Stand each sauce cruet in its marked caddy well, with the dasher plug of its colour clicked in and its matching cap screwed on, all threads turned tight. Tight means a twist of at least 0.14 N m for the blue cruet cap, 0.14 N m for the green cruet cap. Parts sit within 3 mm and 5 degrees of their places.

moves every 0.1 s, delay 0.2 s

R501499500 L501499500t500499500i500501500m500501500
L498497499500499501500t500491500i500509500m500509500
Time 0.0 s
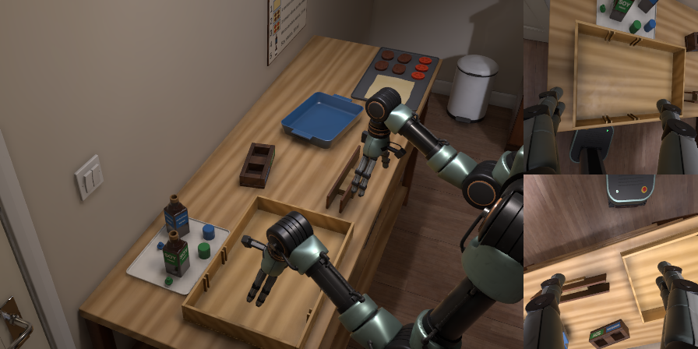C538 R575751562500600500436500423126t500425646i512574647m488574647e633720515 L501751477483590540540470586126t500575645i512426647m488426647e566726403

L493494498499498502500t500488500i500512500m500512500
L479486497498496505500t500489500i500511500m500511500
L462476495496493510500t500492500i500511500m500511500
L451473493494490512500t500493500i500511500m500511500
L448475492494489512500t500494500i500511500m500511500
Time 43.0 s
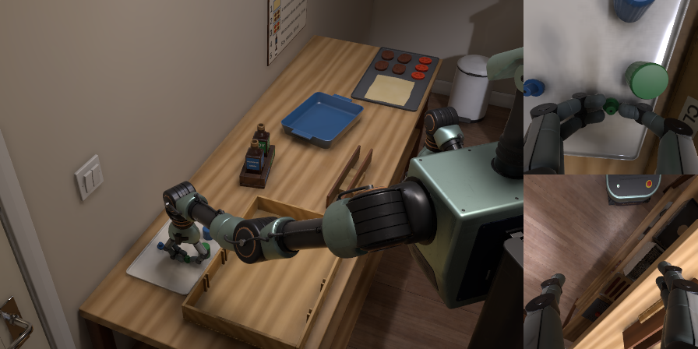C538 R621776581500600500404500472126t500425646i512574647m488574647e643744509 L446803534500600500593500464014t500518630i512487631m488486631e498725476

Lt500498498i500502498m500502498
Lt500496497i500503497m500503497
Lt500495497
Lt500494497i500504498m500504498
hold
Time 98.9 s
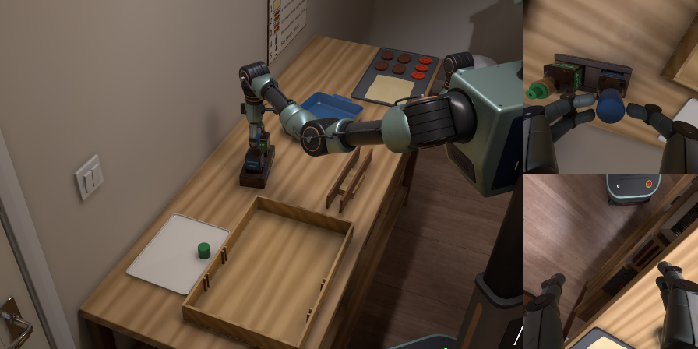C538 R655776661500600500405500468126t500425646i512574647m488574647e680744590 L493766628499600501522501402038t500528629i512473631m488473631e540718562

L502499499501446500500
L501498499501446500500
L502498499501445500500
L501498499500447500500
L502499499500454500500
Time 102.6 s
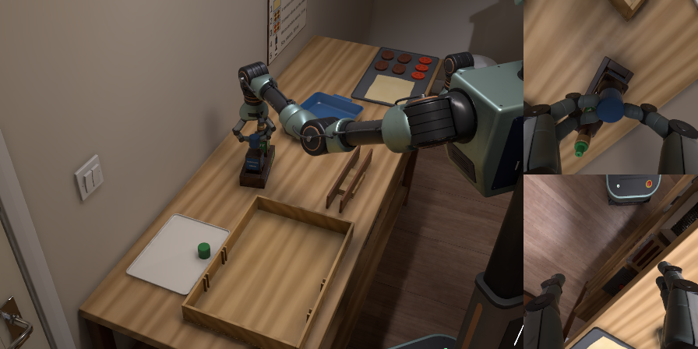C538 R655776661500600500405500468126t500425646i512574647m488574647e680744590 L493767628500600501401500490027t500523629i512479630m488480630e539718563

L500501498499523501500
L500501497500514501500
Li500518491m500512494
hold
hold
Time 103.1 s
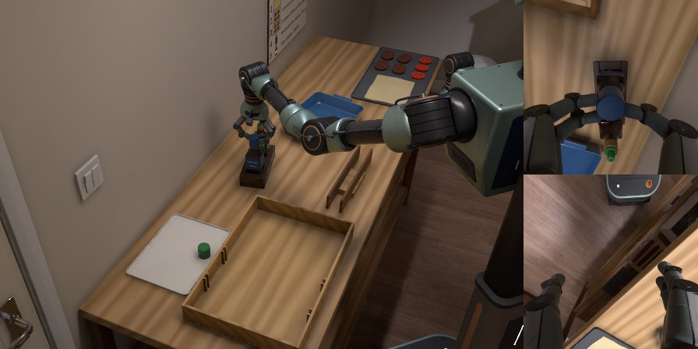C538 R655776661500600500405500468126t500425646i512574647m488574647e680744590 L494767629500600501404500529026t500523629i512478631m488482630e540718563

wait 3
L500501497t500490495i500510496m500506497
L500500497t500501500i500501500m500501500
L500501497t500502500i500499500m500499500
Lt500503500i500497500m500497500
L500496498t500504500i500496500m500495500
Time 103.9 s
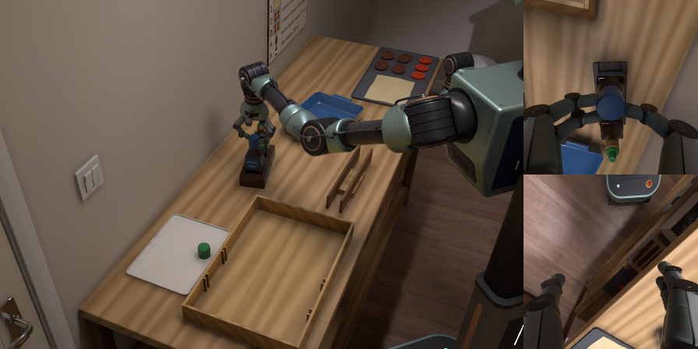C538 R655776661500600500405500468126t500425646i512574647m488574647e680744590 L493767628500600501405500530028t500525629i512477631m488482630e540718563

L500489498t500508500i500492500m500489500
L498481495501497501500t500507501m500486500
L495478490502493502500m500487500
L485484476504484503500m500495500
L475492462507474505500m500500501
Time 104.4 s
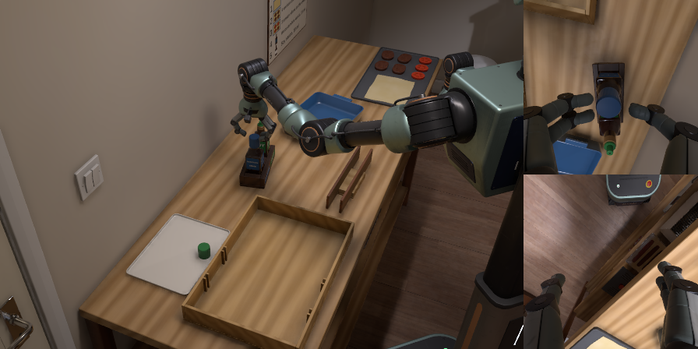C538 R655776661500600500405500468126t500425646i512574647m488574647e680744590 L492761626498600502403498526047t500533630i512469631m488468630e538718560

L467498450509466506500
L466499444509463505500
L468499441509462504500m500501500
L472501440508461502500
L475507439506461499500
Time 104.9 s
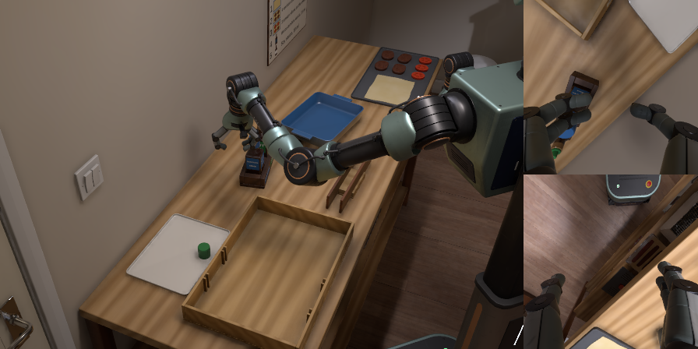C538 R655776661500600500405500468126t500425646i512574647m488574647e680744590 L474759601485598511407489466048t500533630i512469631m488468631e525722529

L477514438505461497500
L480523438504461495500
L483530437503460494500
L486533437502461491500
L489532439501462489500
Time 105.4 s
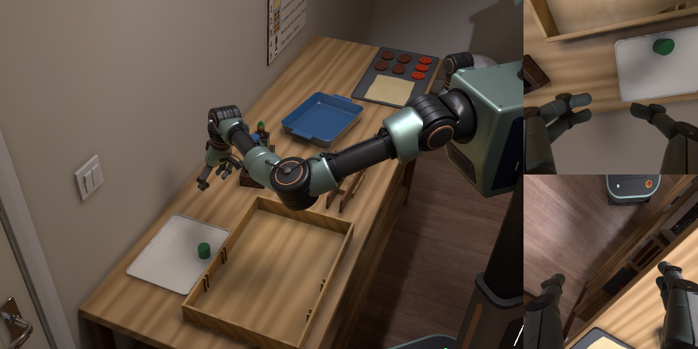C538 R655776661500600500405500468126t500425646i512574647m488574647e680744590 L462770569483598507453498412048t500533630i512469631m488468631e517704499

L493531443499465489500
L496528451499470490500
L500519467499480493500
L501509482499490497500
L502502493499497499500
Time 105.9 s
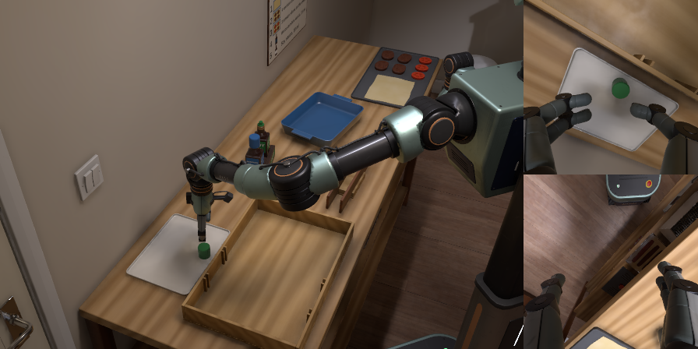C538 R655776661500600500405500468126t500425646i512574647m488574647e680744591 L457786541499600501510501401048t500533630i512469631m488468631e517701494

hold
L502499499500500500500
hold
hold
L502501499
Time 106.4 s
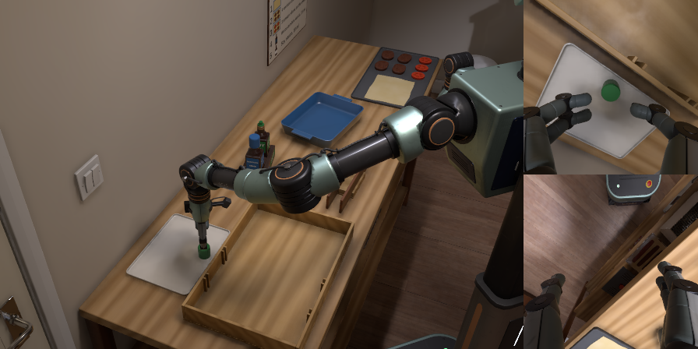C538 R655776661500600500405500468126t500425646i512574647m488574647e680744591 L457787540500600501512501401048t500533630i512469631m488468631e517702494

L502505499
L501513499
L501520500
L501523500
L502522499
